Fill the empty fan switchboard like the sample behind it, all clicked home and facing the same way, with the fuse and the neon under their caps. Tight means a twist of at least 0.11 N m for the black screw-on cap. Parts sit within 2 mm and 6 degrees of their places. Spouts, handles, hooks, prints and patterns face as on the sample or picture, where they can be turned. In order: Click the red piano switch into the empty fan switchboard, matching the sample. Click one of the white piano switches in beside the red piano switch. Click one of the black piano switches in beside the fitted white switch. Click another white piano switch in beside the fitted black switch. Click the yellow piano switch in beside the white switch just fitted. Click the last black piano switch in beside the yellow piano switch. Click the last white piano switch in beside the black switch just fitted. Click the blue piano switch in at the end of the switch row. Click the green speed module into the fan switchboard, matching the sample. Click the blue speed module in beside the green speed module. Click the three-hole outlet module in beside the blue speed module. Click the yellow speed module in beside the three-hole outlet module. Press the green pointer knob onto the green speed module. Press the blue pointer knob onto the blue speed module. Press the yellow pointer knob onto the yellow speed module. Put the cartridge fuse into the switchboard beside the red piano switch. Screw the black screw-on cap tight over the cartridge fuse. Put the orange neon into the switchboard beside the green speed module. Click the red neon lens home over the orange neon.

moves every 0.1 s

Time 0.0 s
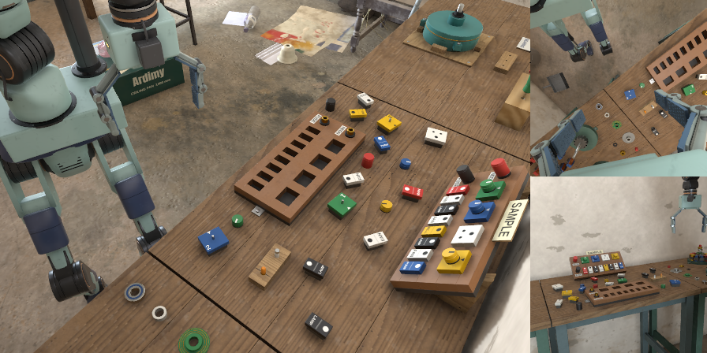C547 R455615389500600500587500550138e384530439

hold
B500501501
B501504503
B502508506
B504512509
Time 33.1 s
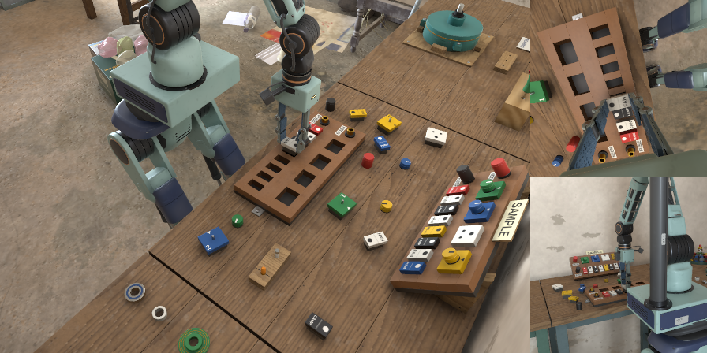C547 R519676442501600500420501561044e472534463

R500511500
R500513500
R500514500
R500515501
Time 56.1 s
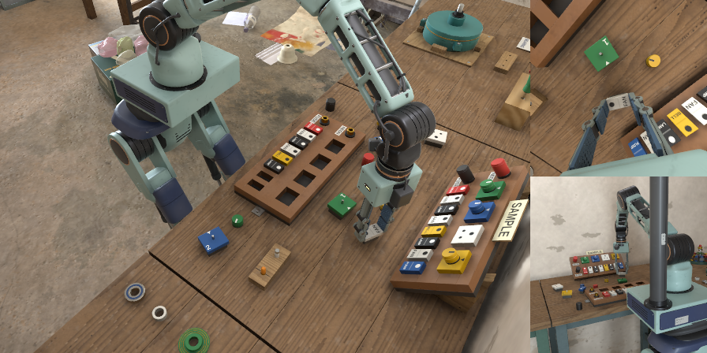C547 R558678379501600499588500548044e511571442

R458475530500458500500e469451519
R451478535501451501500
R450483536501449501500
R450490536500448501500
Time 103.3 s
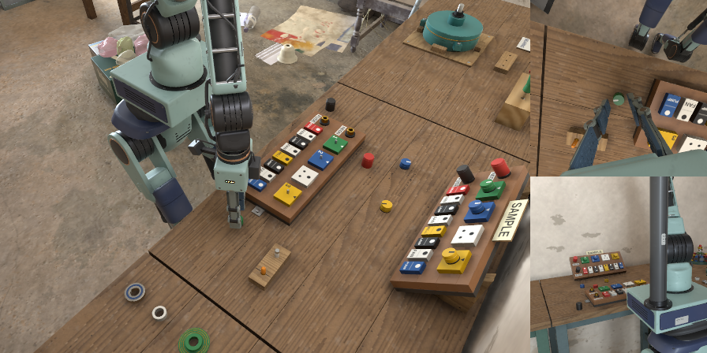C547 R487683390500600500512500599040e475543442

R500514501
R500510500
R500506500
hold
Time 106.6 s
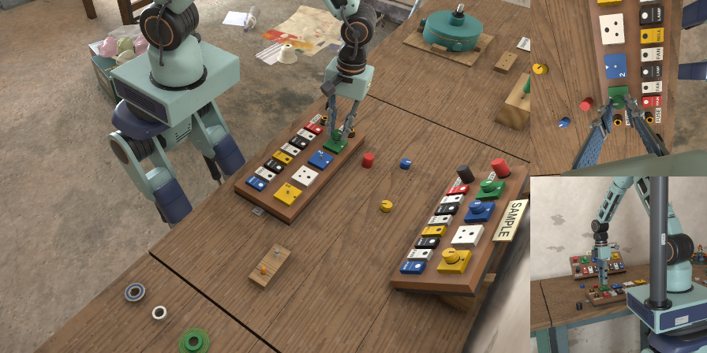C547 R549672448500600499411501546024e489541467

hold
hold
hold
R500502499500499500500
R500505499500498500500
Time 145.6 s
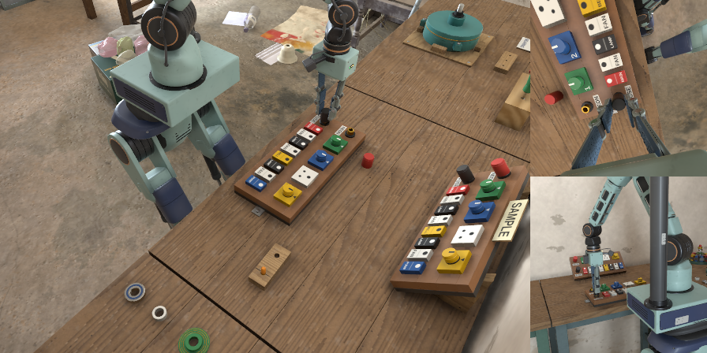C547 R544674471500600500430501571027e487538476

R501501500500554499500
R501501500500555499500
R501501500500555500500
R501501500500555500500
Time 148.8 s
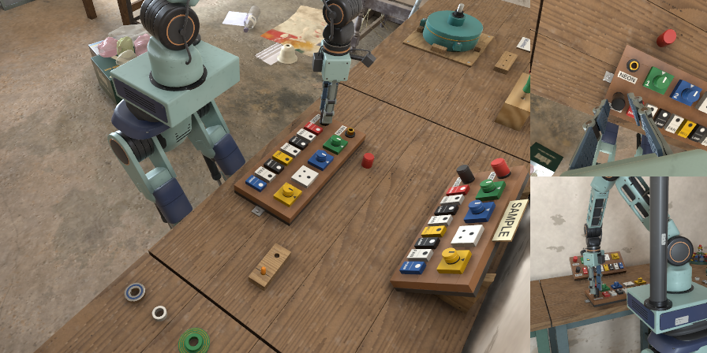C547 R544675471500600500511500401042e491544506

R500500500500448500500
R500500500500446500500
R500500500500446500500
R500500500500446500500
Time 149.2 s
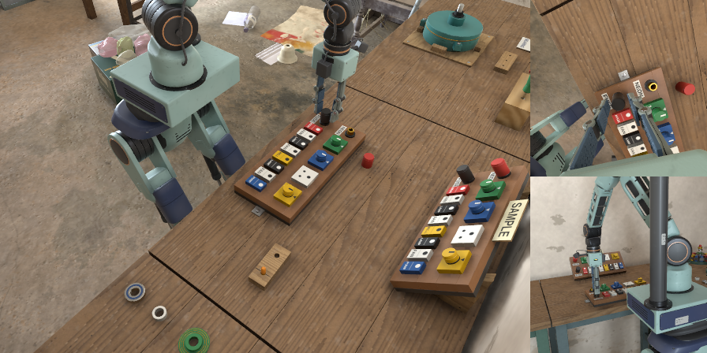C547 R544675471500600499578499438042e489541498

R500500500500445500500
R500500500500445500500
R500500500500446500500
R500500500500446500500
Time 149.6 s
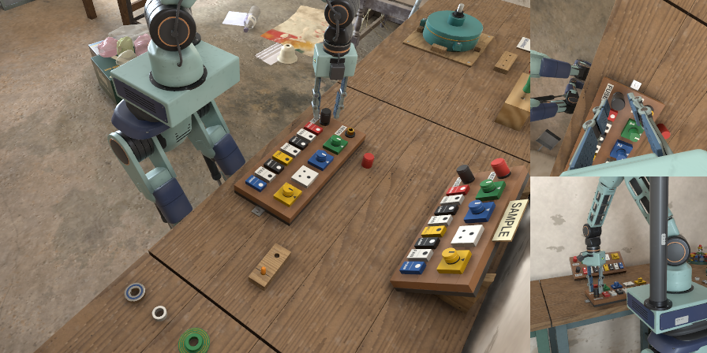C547 R544675471501600499599499515042e488540491

R500500500500446500500
R500500500500446500500
R500500500500446501500
R500500500500446501500
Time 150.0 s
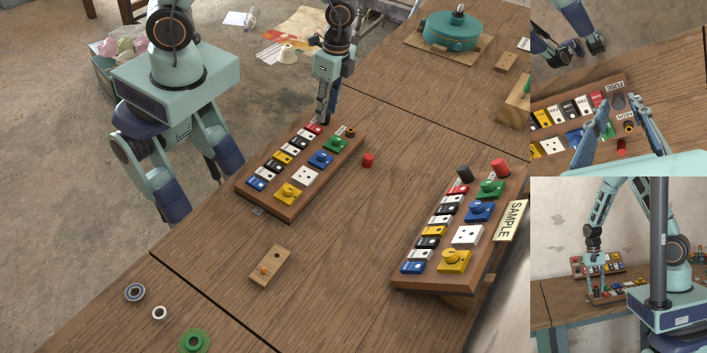C547 R544675471501600499557500582042e488539485

R500500500500446500500e499499490
R499500500500446500500
R500500500500445500500
R501500500500446500500
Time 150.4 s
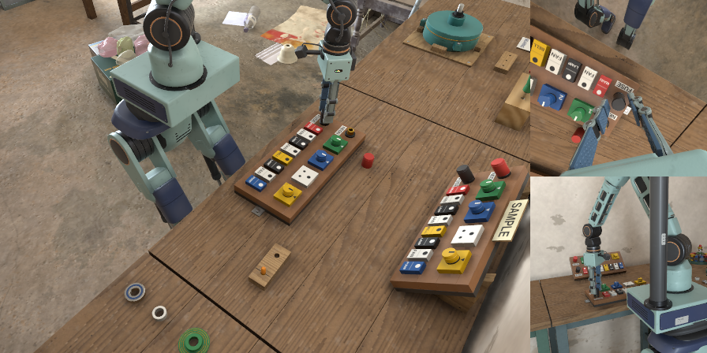C547 R544675471501600499479501598042e487538480

R500500500500446500500
R500500500500445500500
R500500500500445500500
R500500500500446501500
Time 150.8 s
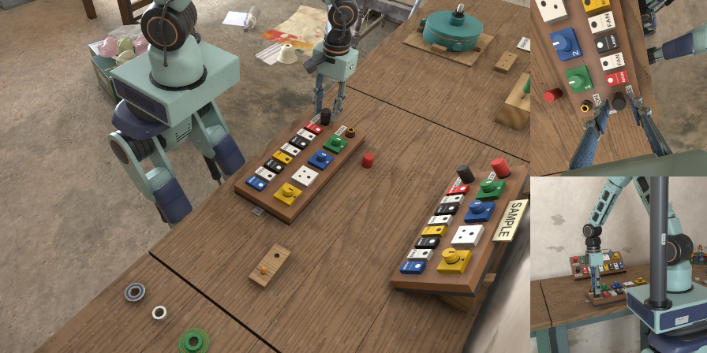C547 R544675471501600500415501552042e486538474

R500500500500445501500
R500500500500445500500e499501491
R499500500500446500500
R499500500500446500500
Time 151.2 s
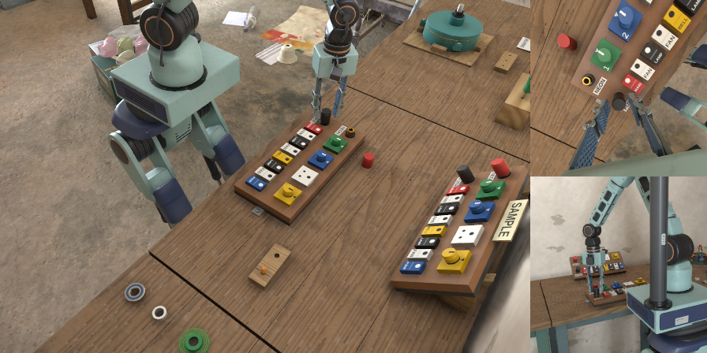C547 R544675471501600499404500473042e486539470

R500500499500446500500
R500500500500446500500
R500500500500446500500
R500500500500449500500
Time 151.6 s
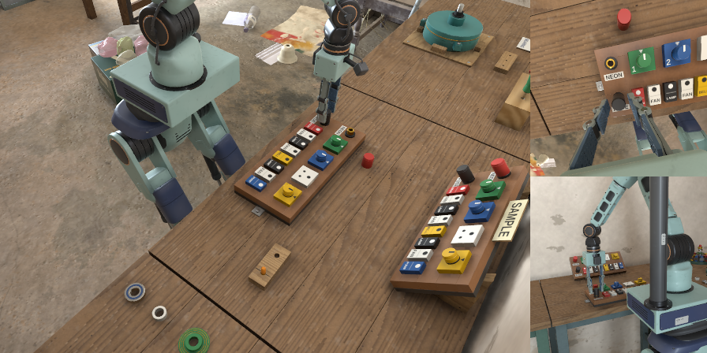C547 R544675471501600499453500412042e486540463

R500500500500460500500
R500501500500473500474
R500501500500487500500
hold
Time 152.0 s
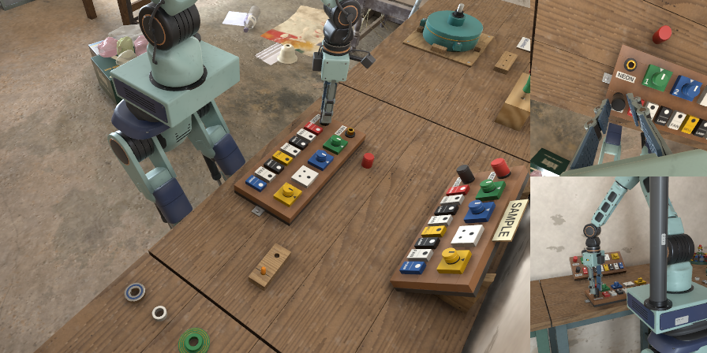C547 R544675471501600499495499400033e485541460

hold
R500499499500500500500
hold
R500499500500502500500
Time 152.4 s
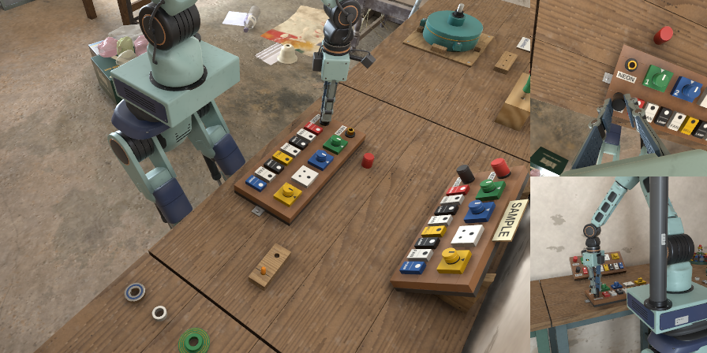C547 R544675471501600499496499400026e485541460

R500499500500509500500
R500500500500519500500
R500500500500534500500
R500500500500547500500
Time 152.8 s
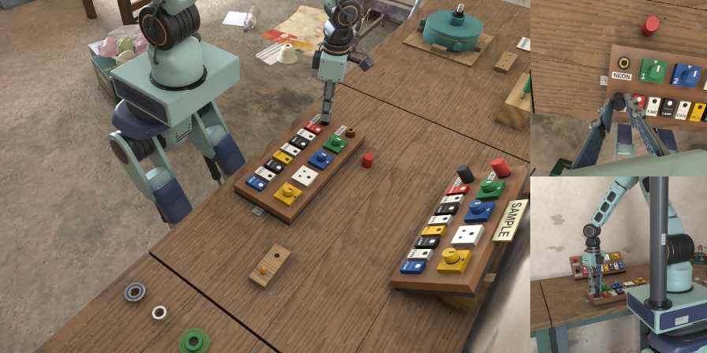C547 R544675471501600499467500406026e486540462

R500500500500553500500e501497517
R500500500500555500500
R500500500500554500500
R500500500500554500500
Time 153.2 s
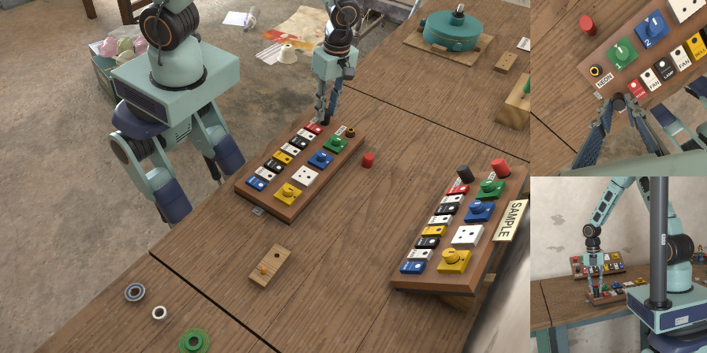C547 R544675471500600499409500459026e486539468

R500500500500554500500
R500500500500554499500
R500500500500554499500
R500500500500554499500
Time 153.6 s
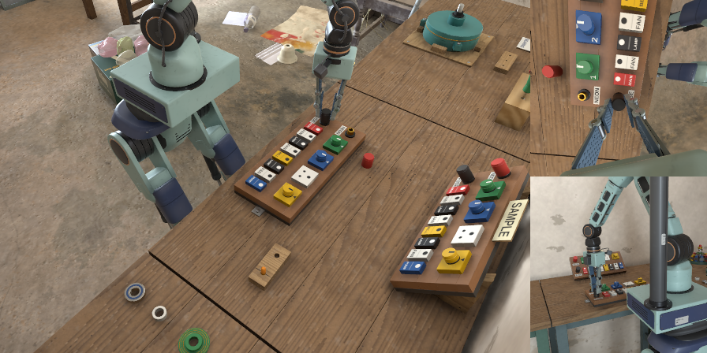C547 R544675471500600500407500537026e487539473

R501499500500555499500
R501499500500555500500
R501499500500554500500e501499516
R501499500500555499500
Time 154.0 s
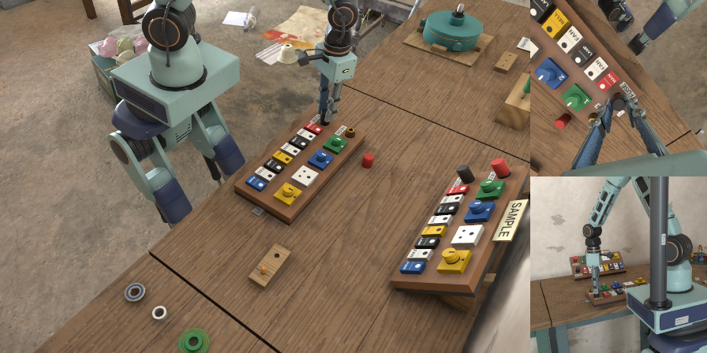C547 R544675471500600500464500593026e487539479

R501499500499554500500
R501499500500555500500
R501499500500555500500
R501499500499555500500
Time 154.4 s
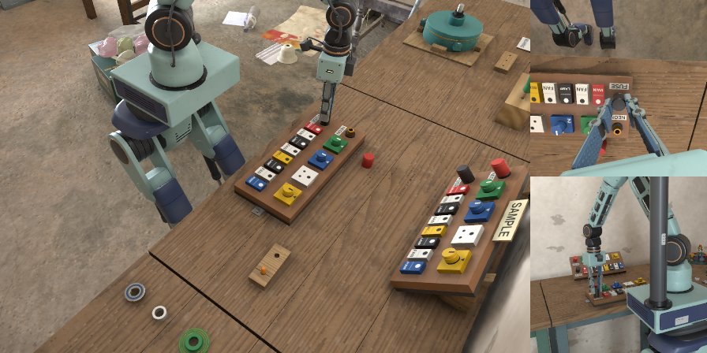C547 R544675471500600500543500590026e488539484

R501499500499554500500
R501499499500555500500
R501499499499555500500
R501499499499555500500
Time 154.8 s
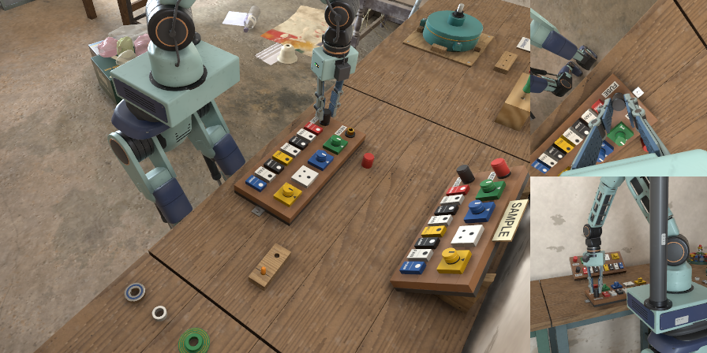C547 R544675471501600500595499531026e489540490

R501499499500555500500
R501499499500554500500e502504519
R500499499500554500500
R500499499500555500500
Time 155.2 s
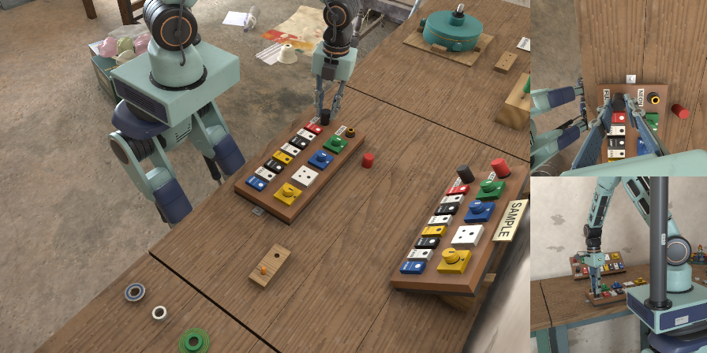C547 R544675471501600500588499452026e489541497

R500499499500555501500
R500499500500555501500
R500499500500554500500
R500499500500551500500
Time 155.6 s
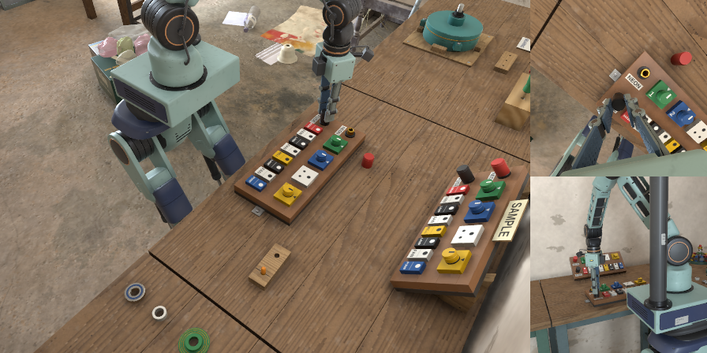C547 R544676471501600500525500403026e490544504

R500499500500541500500
R500499500500527500500
R500499500500513500500
R500499500500504500500
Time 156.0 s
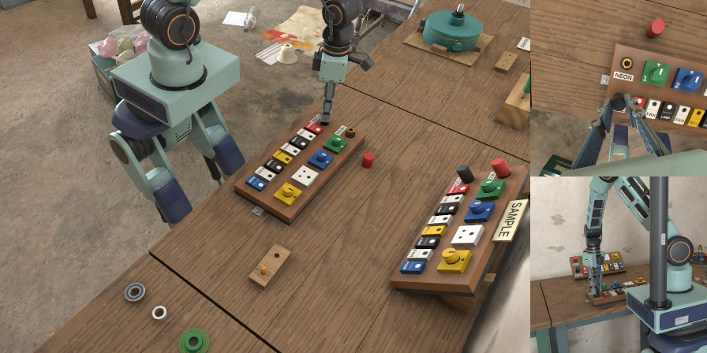C547 R544676471501600499482500402026e491546509

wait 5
R500498500
hold
hold
R500498500500500500515
hold
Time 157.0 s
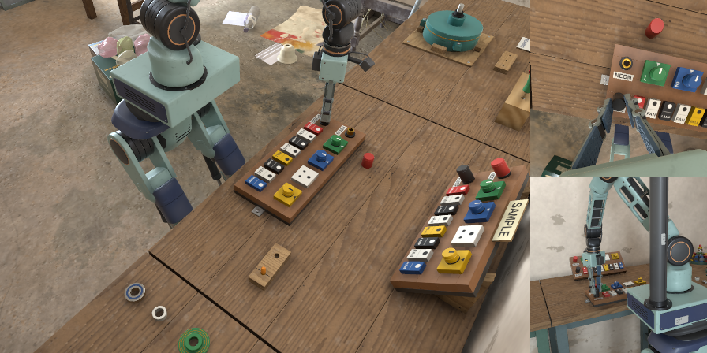C547 R544675471501600499481500402027e491546509

hold
hold
hold
hold
R500500500500495500500
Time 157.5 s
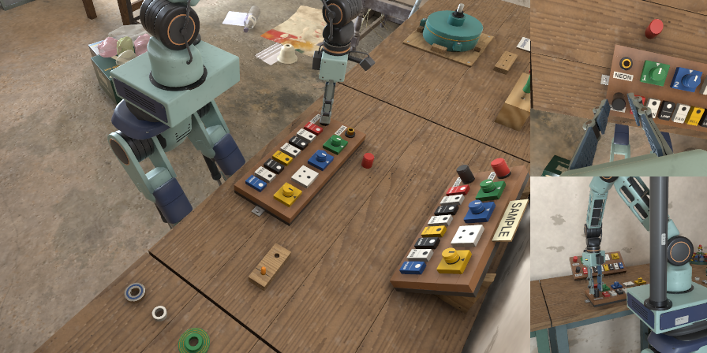C547 R544675471501600499481500402042e491546509

R500500500500486500500
R500500499500473500500
R500500500500459500500
R500500500500450500500
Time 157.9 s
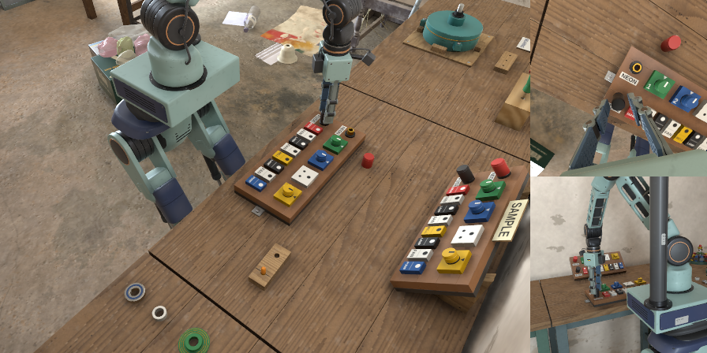C547 R544675471501600500520499402041e490544505

R500500500500447500500
R500500500500446500500
R500500500500445500500
R500500500500446500500
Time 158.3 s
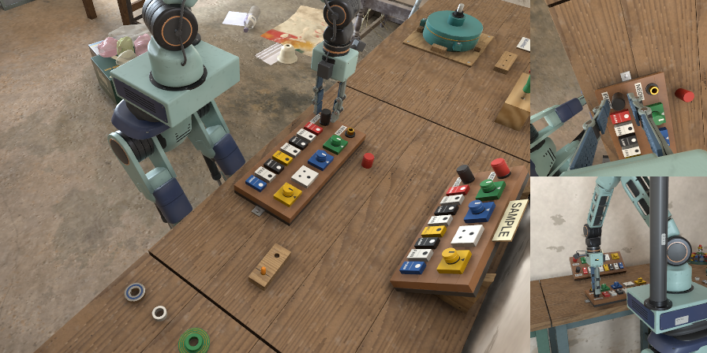C547 R544675471501600500584499446041e489541497

R499500500500445500500
R500500500500446500500
R500500500500446500500e499498489
R500500500500445500500
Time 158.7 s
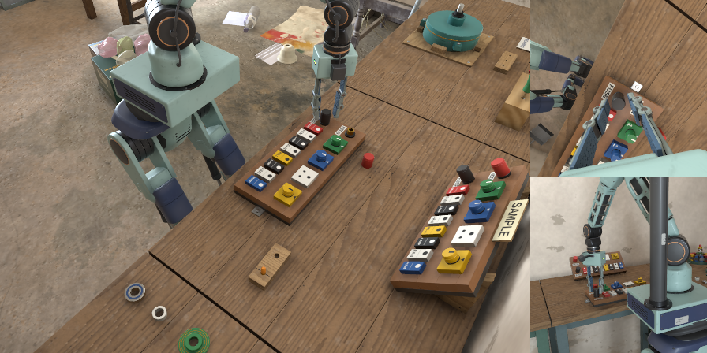C547 R544675471501600500597499524041e488540490

R500500500500445500500
R500499499500446500500
R500500500500445500500
R500500500500446500500
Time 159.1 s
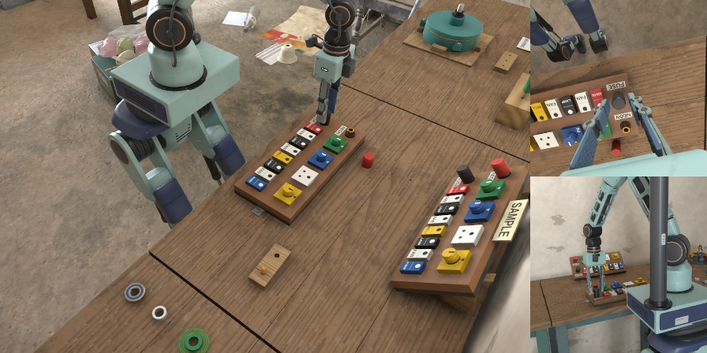C547 R544675471501600500548500587041e488539484

R500500500500445500500
R500500500500446500500
R500500500500446500500
R500500500500445500500
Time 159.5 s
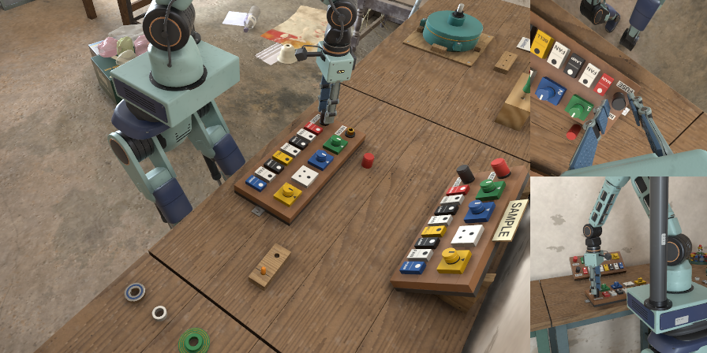C547 R544675471501600500469500595041e487539479

R500500500500446500500
R500500500500446500500
R500500500500445500500
R500500500500445500500e499500492
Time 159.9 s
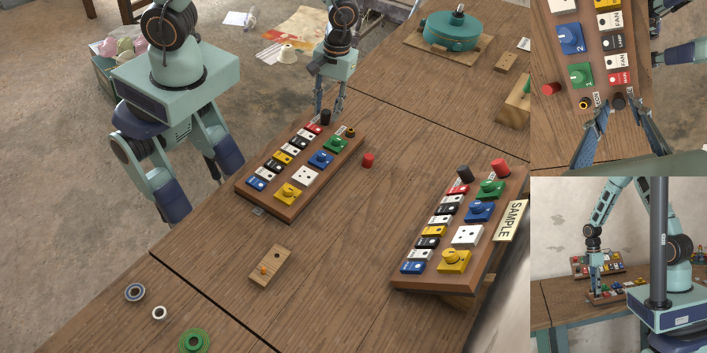C547 R544675471501600500409501542041e487539473

R500500500500446500500
R500500500500446500500
R500500499500446500500
R499500500500446500500
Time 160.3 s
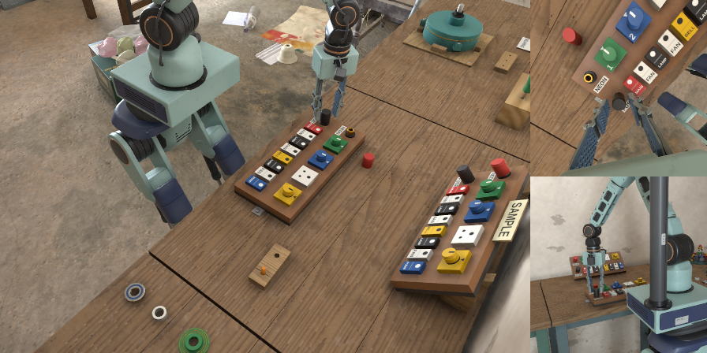C547 R544675471500600500407500463041e486539468

R499500501500446500500
R500501500500446500500
R500501499500447500500
R500500500500454500500
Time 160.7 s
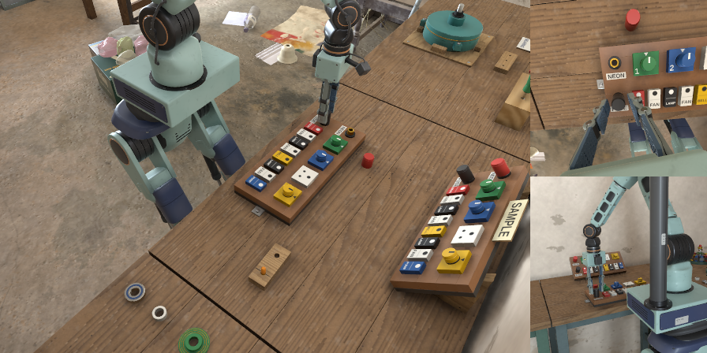C547 R544675471500600499463500407041e486540462

R500500500500467500500
R500500500500481500474
R500500500500492500500
hold
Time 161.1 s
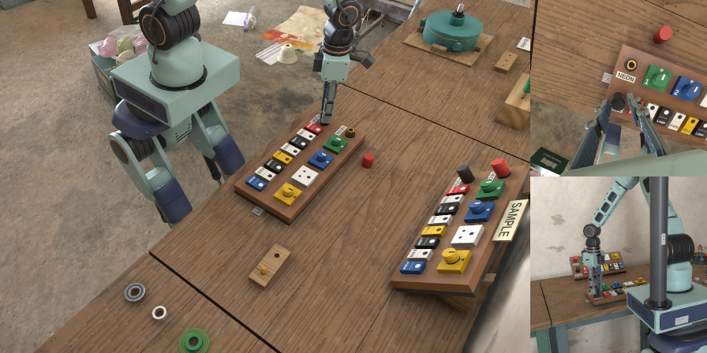C547 R544675471500600499496499400031e486541459

R500500500
hold
hold
R500500499500505500500
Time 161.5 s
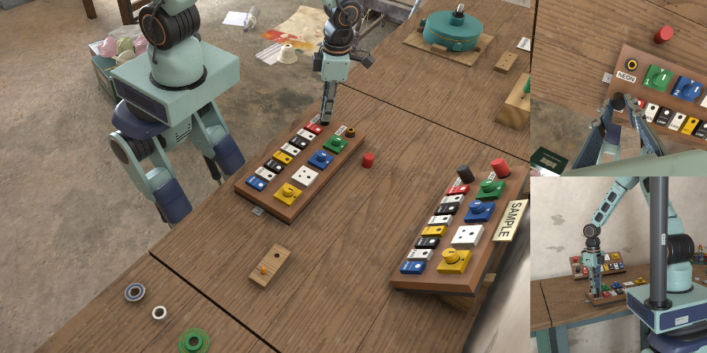C547 R544675471500600499496499400026e486541459

R500500499500514500500
R500500499500527500500
R500500499500541500500
R500500499500551500500
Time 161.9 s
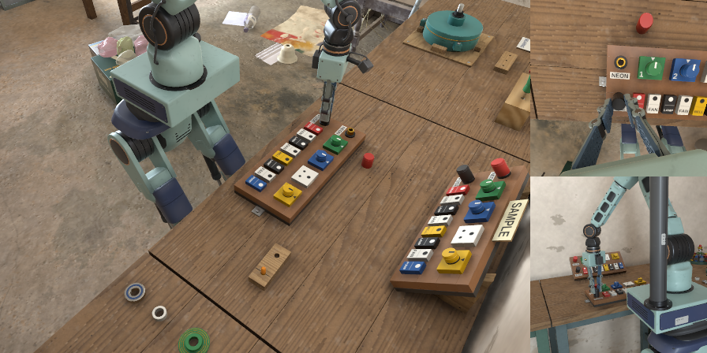C547 R544675471500600500459500409026e486540462

R500500499500555500500e501497517
R500500499500554500500
R500500499500555500500
R500500499500555500500
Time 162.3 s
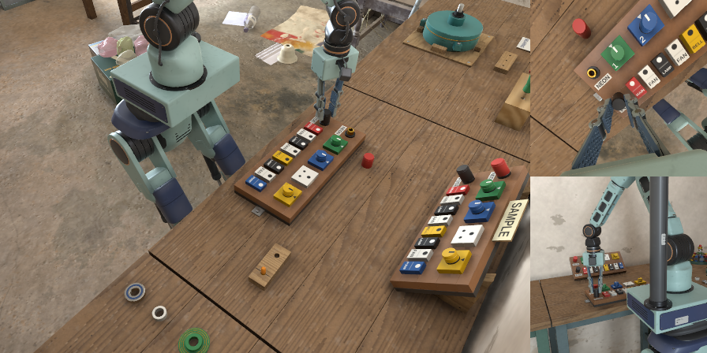C547 R544675471500600500406500467026e486539469

R500500500500555500500
R500500500500556500500
R500500500500554500500
R500499500499554500500
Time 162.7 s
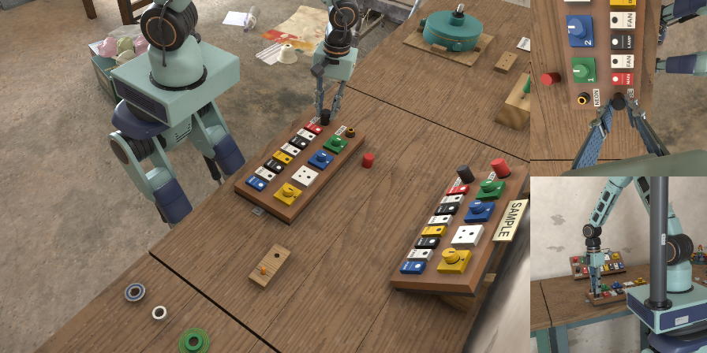C547 R544675471500600500412500547026e487539474

R500499500499554500500
R500499499500554500500
R500499499500554500500e501500515
R500499500499555500500
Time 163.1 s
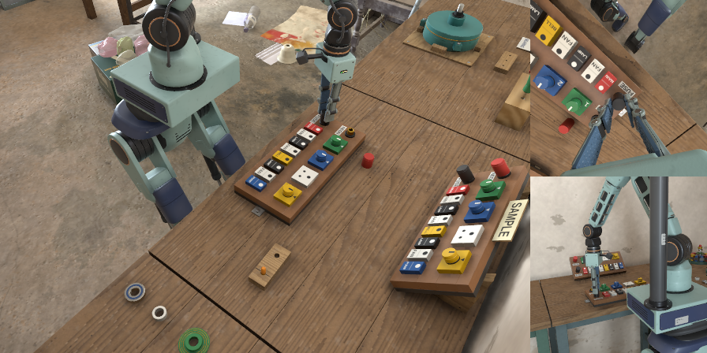C547 R544675471500600500473500596026e487539479

R500499500499554500500
R500499500500554500500
R500499500500555500500
R500499500500554500500
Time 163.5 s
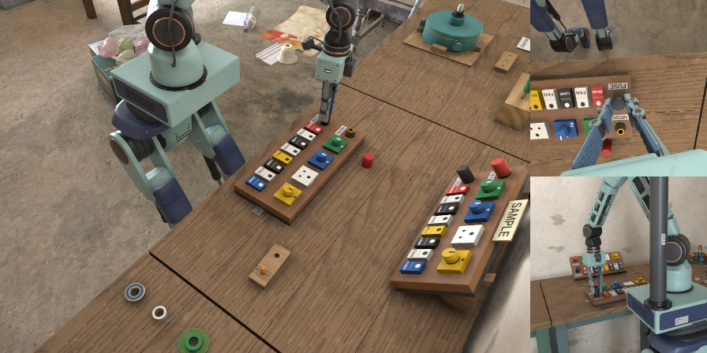C547 R544676471501600500552500585026e488539485

R500499500500554500500
R500499500500554500500
R500499500500555500500
R500499500500555500500
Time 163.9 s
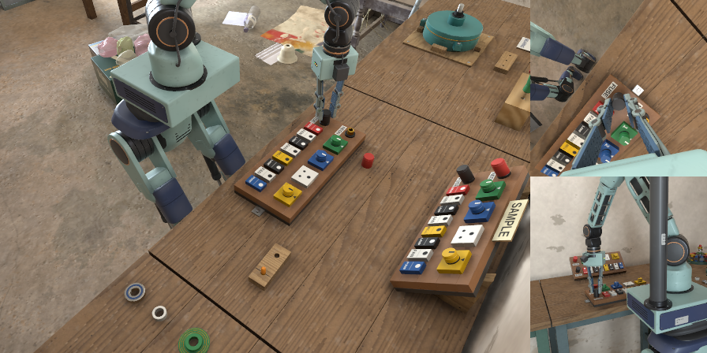C547 R544676471501600500598499521026e489540490

R500499500500554500500e502503519
R500499500500554500500
R500499500500554500500
R500499500500555500500
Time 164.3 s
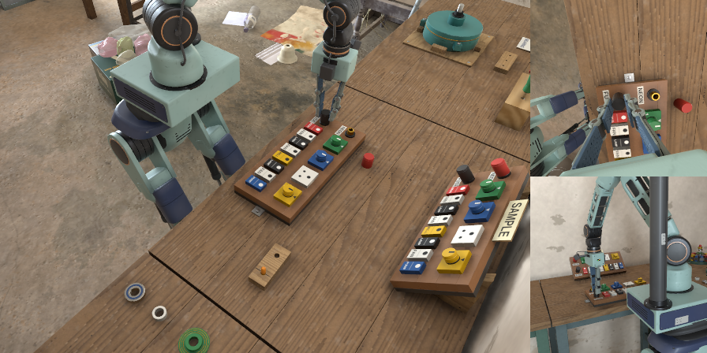C547 R544676471501600500582499443026e490541498

R500499500500555500500
R500499500500554500500
R500499500500554500500
R500499500500547500500
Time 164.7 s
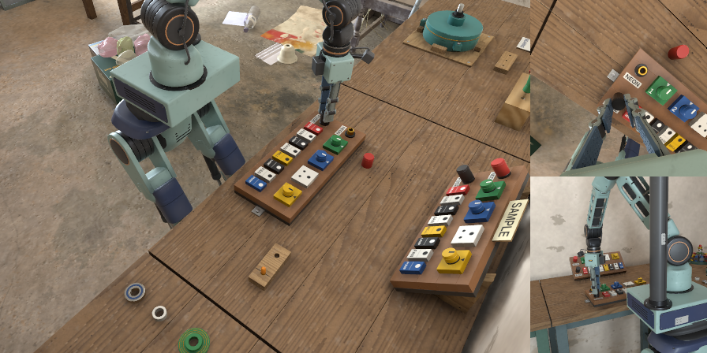C547 R544676471501600500517500401027e491544505

R500499500500536500500
R500499500500522500500
hold
R500499500500503500500
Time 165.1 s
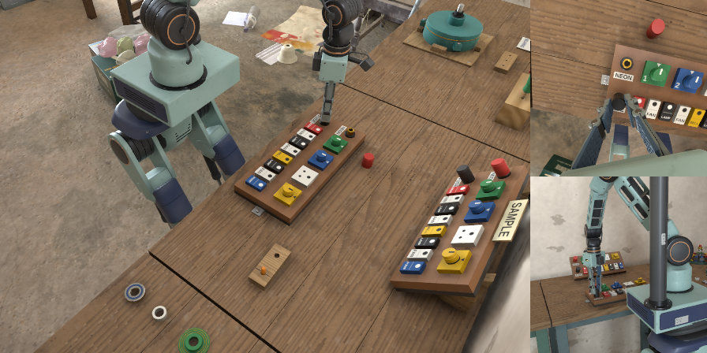C547 R544676471501600500482500402026e491546509

hold
hold
R500499500500500500515
hold
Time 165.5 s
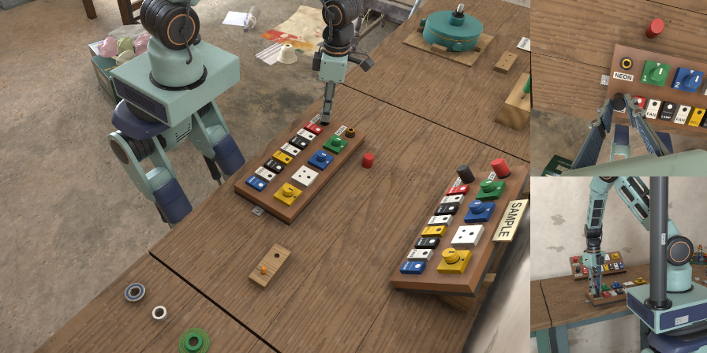C547 R544675471501600500481500402029e491546509

hold
hold
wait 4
R500501500
hold
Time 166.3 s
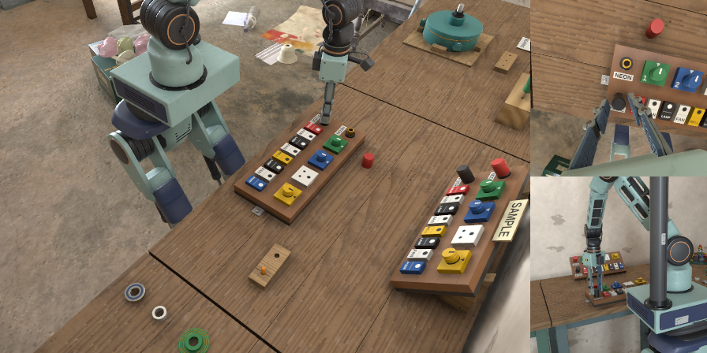C547 R544675471501600500481500402041e491546509

hold
hold
R500500500500492500500
R500500500500482500500
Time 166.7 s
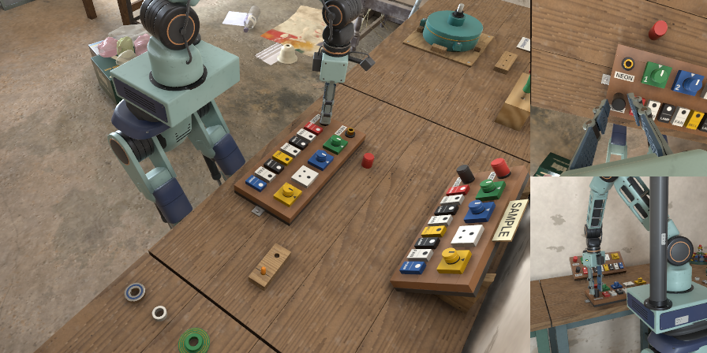C547 R544676471501600500489500401041e491545508

R500500500500469500500
R499500500500458500500
R499500500500454500500
R500500499500453500500
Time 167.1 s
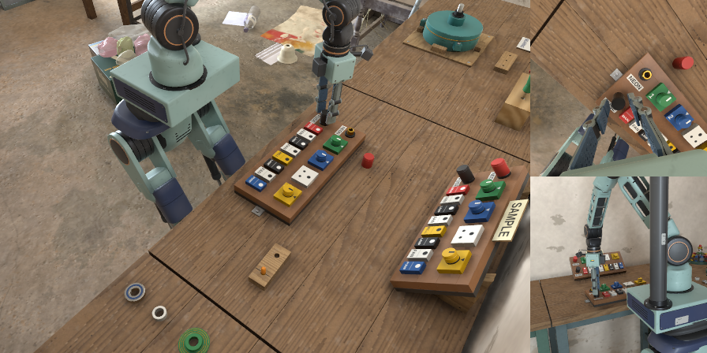C547 R544676471501600500549500413041e490543502

R500500500500451500500
R501500500500451500500
R500500500500452500500
R500500500500451500500
